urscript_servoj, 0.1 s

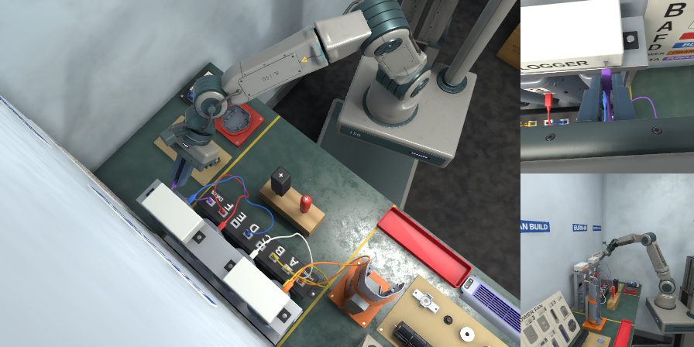R joints 27 22 -23 86 -141 -42 -47, 570 -399 376, 62 -21 -76, -33 -94 -1, 10. Torso joints 464. Camera 804 -52 1351, -30 -17 -94, -37 93 -5
servoj([0.4670, 0.3755, -0.3927, 1.5022, -2.4659, -0.7342, -0.8290])
rq_move(232)
set_torso([0.464])

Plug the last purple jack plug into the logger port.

servoj([0.4666, 0.3843, -0.3920, 1.4919, -2.4639, -0.7338, -0.8263])
rq_move(255)
